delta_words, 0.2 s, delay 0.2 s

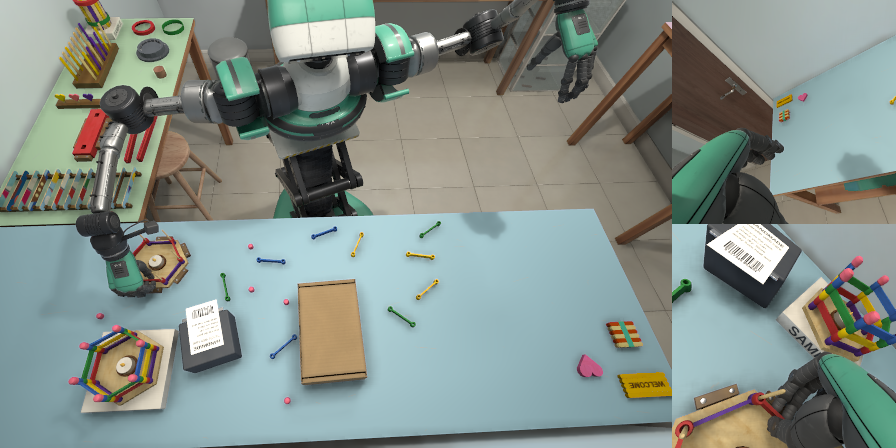R -487 874 301, -3 98 19, 20 20 -96, 1, tips 17 36 125, 22 53 122, 5 50 123, -13 52 120, -28 66 110. L 495 512 663, 0 100 -1, -37 1 93, 96, tips 15 12 123, 21 -106 124, 4 -106 125, -13 -107 122, -28 -104 102. Base. Camera 912, 1 88 48, 100 -1 0

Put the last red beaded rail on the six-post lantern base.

R up 39 away 2 open 7t500497500i500504500m500504500r500505500l500504500 L right 0 B500500500
